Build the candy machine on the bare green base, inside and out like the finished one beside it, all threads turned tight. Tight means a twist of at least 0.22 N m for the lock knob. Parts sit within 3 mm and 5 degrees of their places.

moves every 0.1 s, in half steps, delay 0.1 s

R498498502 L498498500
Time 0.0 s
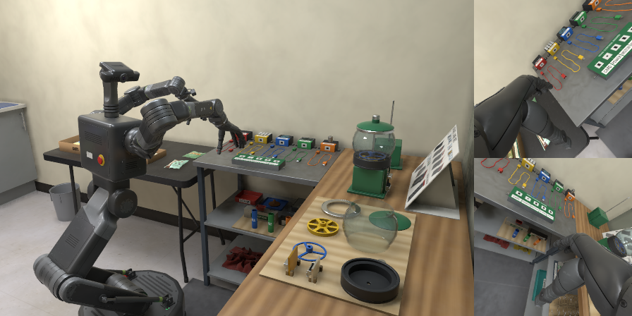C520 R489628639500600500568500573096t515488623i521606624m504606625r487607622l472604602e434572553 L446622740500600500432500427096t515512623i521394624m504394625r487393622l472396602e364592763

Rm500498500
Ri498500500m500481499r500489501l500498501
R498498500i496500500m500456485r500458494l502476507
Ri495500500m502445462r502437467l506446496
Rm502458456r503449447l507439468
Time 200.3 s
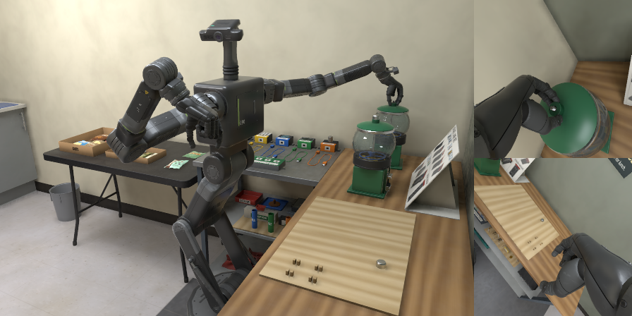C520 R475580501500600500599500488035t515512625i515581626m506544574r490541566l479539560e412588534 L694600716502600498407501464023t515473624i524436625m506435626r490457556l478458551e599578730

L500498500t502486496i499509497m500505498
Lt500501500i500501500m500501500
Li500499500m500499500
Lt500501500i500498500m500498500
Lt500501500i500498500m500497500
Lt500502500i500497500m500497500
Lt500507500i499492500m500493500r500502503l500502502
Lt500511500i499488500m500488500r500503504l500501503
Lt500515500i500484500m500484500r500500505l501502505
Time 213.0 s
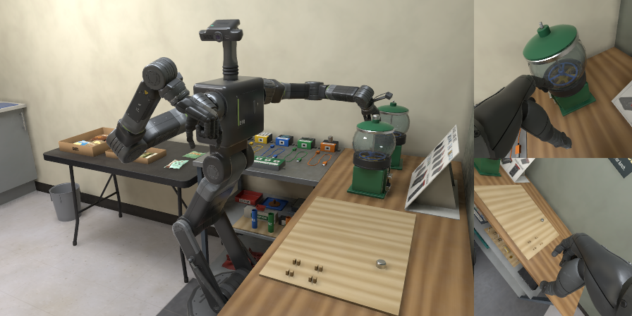C520 R475580501500600500599500488035t515512625i515581626m506544574r490541566l479539560e412588534 L666625689526596495458507409096t515512623i524395624m506394625r490460566l479461560e597585732

L504498502
Li500499500
L502500502
hold
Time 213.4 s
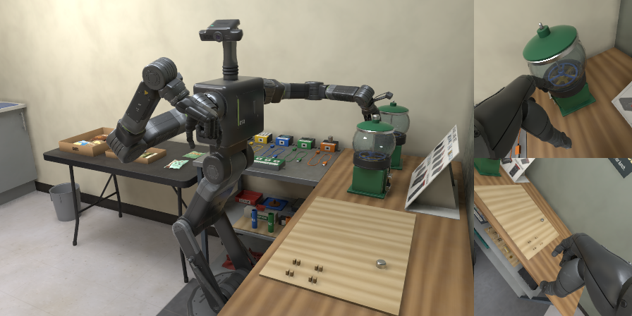C520 R475580501500600500599500488035t515512625i515581626m506544574r490541566l479539560e412588534 L667625689526596495458507409096t515512623i524395625m506394625r490460566l479461560e597585732

L502500502i500498499
hold
hold
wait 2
Li501497499
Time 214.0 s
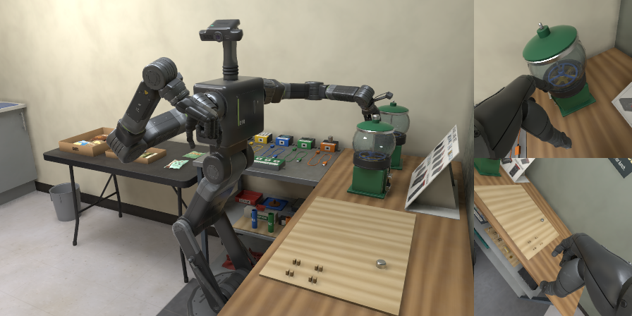C520 R475580501500600500599500488035t515512625i515581626m506544574r490541566l479539560e412588534 L667625689526596495458507409096t515512623i524397625m506394625r490460566l479461560e597585732

hold
hold
Li500497499
hold
Li500496498
hold
hold
hold
Li500497499
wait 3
Li501497499
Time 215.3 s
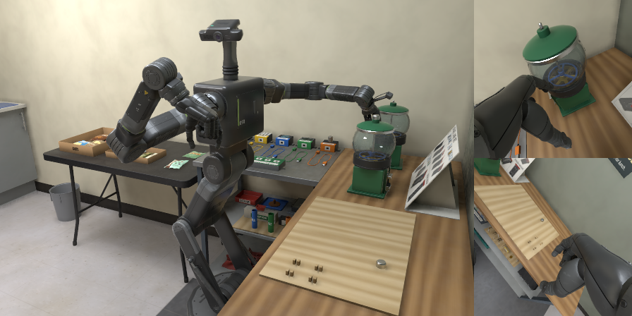C520 R475580501500600500599500488035t515512625i515581626m506544574r490541566l479539560e412588534 L667625689526596495458507409096t515512623i523396625m506394625r490460566l479461560e597585732

Li501496498
hold
hold
Li501495498
hold
Li501494497
hold
Li501493497
hold
Li501492497
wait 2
L504500504
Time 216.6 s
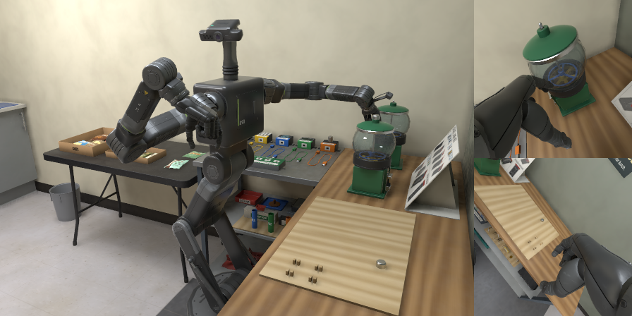C520 R475580501500600500599500488035t515512625i515581626m506544574r490541566l479539560e412588534 L667625689526596495458507409096t515512623i524393624m506394625r490460566l479461560e597585732

hold
L507500505
Li501497498
Li501497499
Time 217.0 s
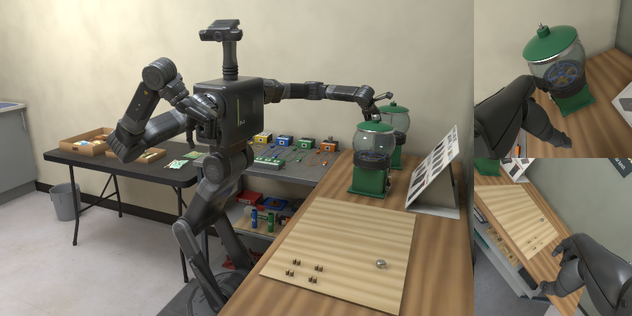C520 R475580501500600500599500488035t515512625i515581626m506544574r490541566l479539560e412588534 L667625689526596495458507409096t515512623i524393624m506394625r490460566l479461560e597585732

Li501497499
hold
Li501497499
hold
Li501497499
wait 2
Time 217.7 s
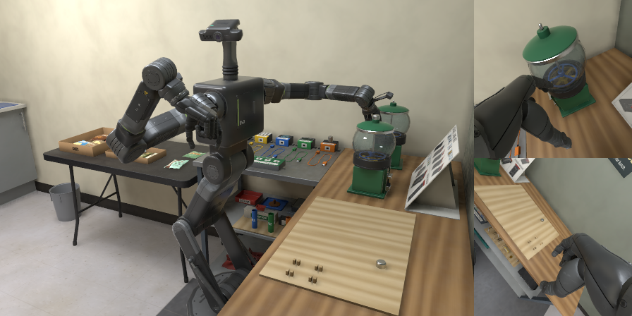C520 R475580501500600500599500488035t515512625i515581626m506544574r490541566l479539560e412588534 L667625689526596495458507409096t515512623i523394624m506394625r490460566l479461560e597585732

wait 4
Li501498499
hold
hold
hold
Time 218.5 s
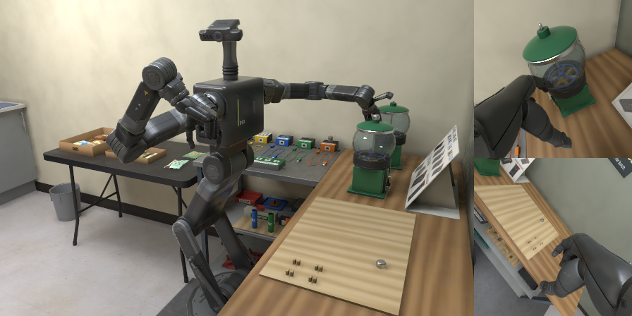C520 R475580501500600500599500488035t515512625i515581626m506544574r490541566l479539560e412588534 L668625690526596495458507409096t515512623i524394624m506394625r490460566l479461560e597585732

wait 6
Li501499499
hold
Li501501500
Li500502501
Li500504501
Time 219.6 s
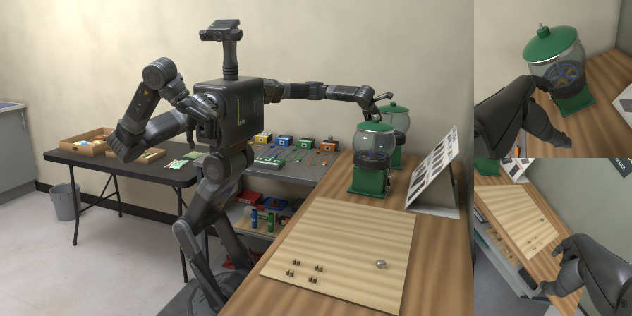C520 R475580501500600500599500488035t515512625i515581626m506544574r490541566l479539560e412588534 L668625690526596495458507409096t515512623i525395624m506394625r490460566l479461560e597585732

Li499502501
Li499498500
hold
hold
hold
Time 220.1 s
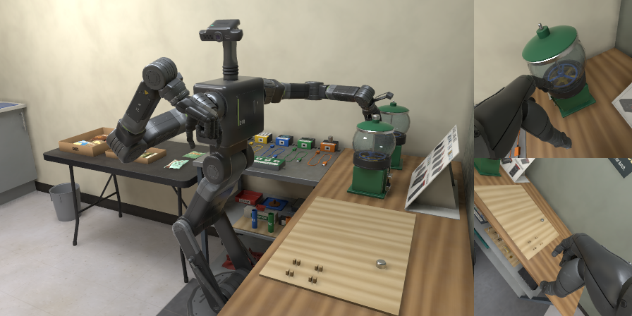C520 R475580501500600500599500488035t515512625i515581626m506544574r490541566l479539560e412588534 L668625690526596495458507409096t515512623i524395625m506394625r490460566l479461560e597585732

hold
Li500499499
Li501498499
hold
Li500499500
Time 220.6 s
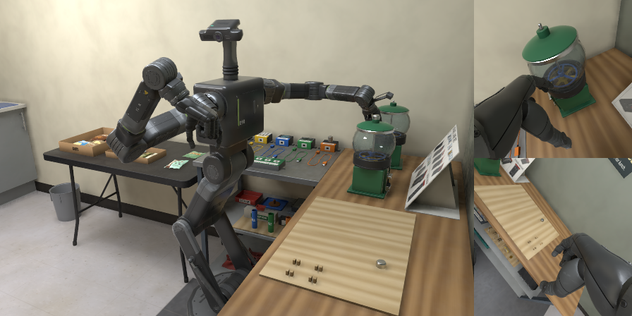C520 R475580501500600500599500488035t515512625i515581626m506544574r490541566l479539560e412588534 L668625690526596495458507409096t515512623i524395624m506394625r490460566l479461560e597585732

Li500499500
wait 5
Li501498499
hold
hold
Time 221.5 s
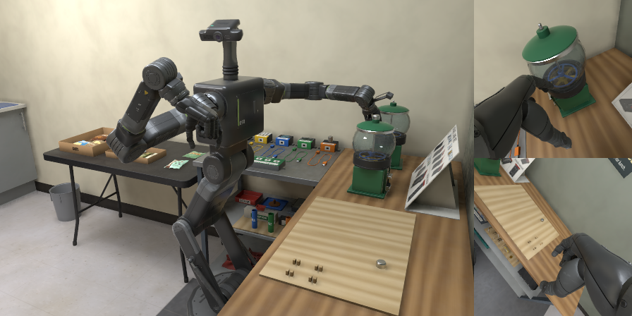C520 R475580501500600500599500488035t515512625i515581626m506544574r490541566l479539560e412588534 L668625690526596495458507409096t515512623i524395624m506394625r490460566l479461560e597585732

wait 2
Li500500499
Li500501500
hold
Li500500501
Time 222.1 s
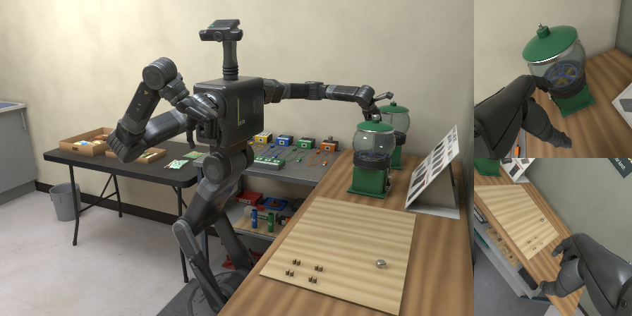C520 R475580501500600500599500488035t515512625i515581626m506544574r490541566l479539560e412588534 L668625690526596495458507409096t515512623i524395624m506394625r490460566l479461560e597585732

Li500499500
Li500499500
hold
hold
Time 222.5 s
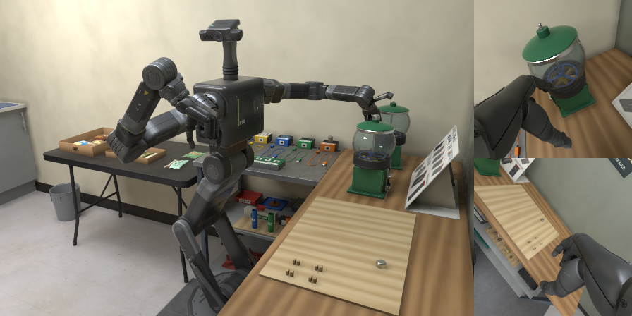C520 R475580501500600500599500488035t515512625i515581626m506544574r490541566l479539560e412588534 L668625690526596495458507409096t515512623i524397625m506394625r490460566l479461560e597585732

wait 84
L500498500
L498498498
L493498495
L487496489
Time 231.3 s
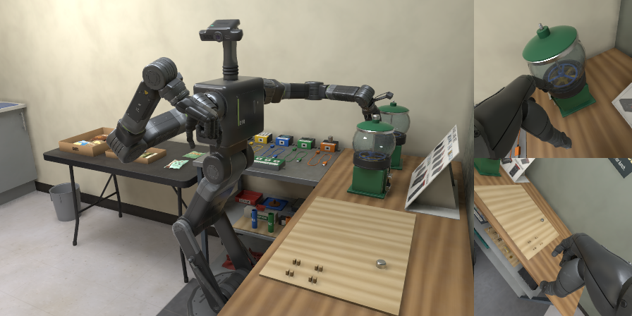C520 R475580501500600500599500488035t515512625i515581626m506544574r490541566l479539560e412588534 L667625689526596495458507409096t515512623i524396625m506394625r490460566l479461560e597585732

L476492482
L462484477500504500500
L446474477500508502500
L427456491501518506500
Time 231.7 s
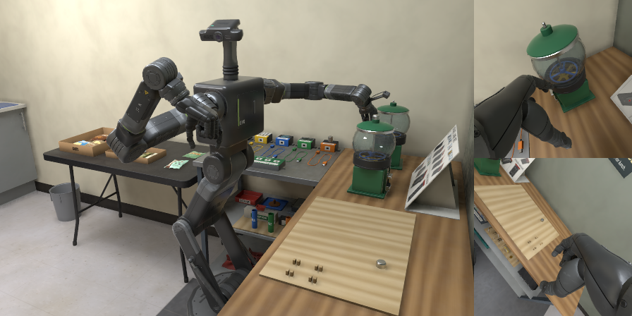C520 R475580501500600500599500488035t515512625i515581626m506544574r490541566l479539560e412588534 L661623686526596495457507410096t515512623i524396625m506394625r490460566l479461560e597585732

L414438504503526510500
L415428516503534512500
L423422515505538514500
L446422501505540516500
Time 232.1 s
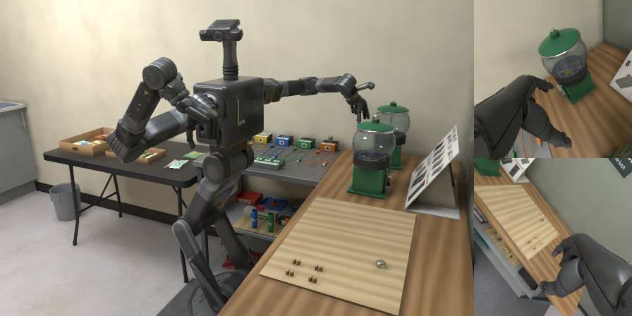C520 R475580501500600500599500488035t515512625i515581626m506544574r490541566l479539560e412588534 L645611687519598492441506420096t515512623i524396625m506394625r490460566l479461560e592580740

Re500502500 L470422483507540515500e498476502
Re500504500 L493430469507536513500e515470485
L506440461507530509500e520466474
L512444455507528509500e525464470
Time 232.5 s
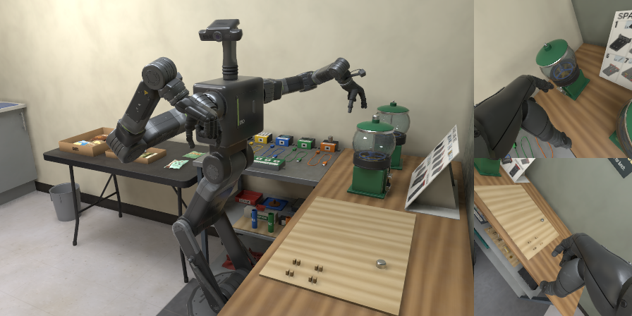C520 R475580501500600500599500488035t515512625i515581626m506544574r490541566l479539560e412588534 L639597683509599494422503437096t515512623i524396625m506394625r490460566l479461560e590575742

L519436444507532509500e534460455
L526430435509536509500e539458444
L528438437509532507500
L525454449507522505500
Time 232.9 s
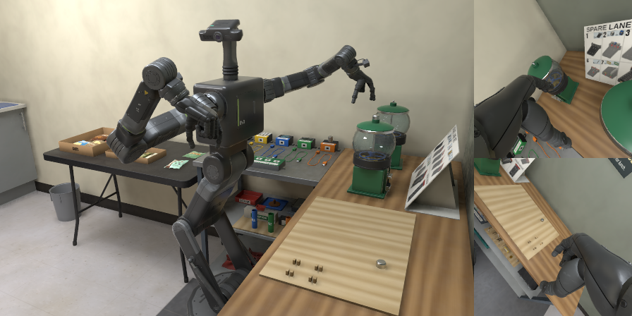C520 R475580501500600500599500488035t515512625i515581626m506544574r490541566l479539560e412588534 L642584672502600498410501456096t515512623i524396625m506394625r490460566l479461560e596567733

L516476472502512502500
hold
hold
L500500504
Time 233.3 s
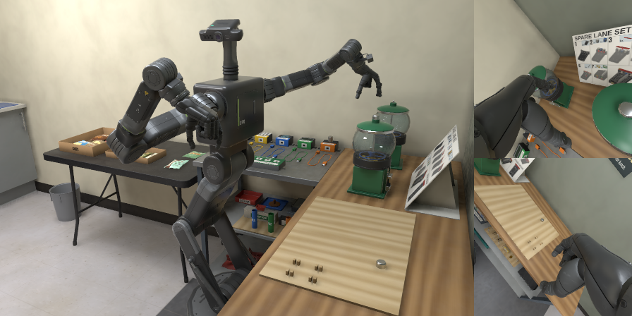C520 R475580501500600500599500488035t515512625i515581626m506544574r490541566l479539560e412588534 L644580667500600500407500463096t515512623i524396625m506394625r490460566l479461560e600564727

hold
hold
hold
hold
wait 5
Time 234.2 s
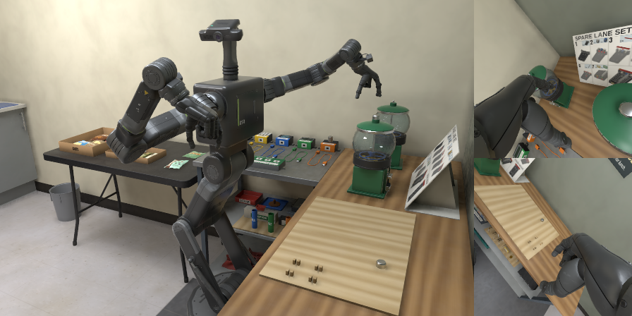C520 R475580501500600500599500488035t515512625i515581626m506544574r490541566l479539560e412588534 L644580667500600500407500463096t515512623i524396625m506394625r490460566l479461560e600564727

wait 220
Rt500497500i501504500m500500505
Rt500490501i503513501m499503524
Rt500481500i505519500m498525544
Rt500480498i506516498m500557543
Ri506511498m501558526
